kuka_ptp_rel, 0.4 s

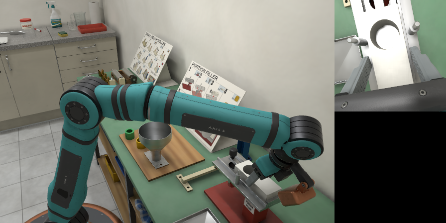R joints 18 14 83 18 99 49, 732 -144 176, -16 38 -91, 92 40 0, 66. Camera 431 -729 755, 4 86 -50, 100 -5 -1

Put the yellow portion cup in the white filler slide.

PTP_REL {A1 -0.98, A2 -0.81, A3 -4.49, A4 -0.45, A5 6.01, A6 -1.28}
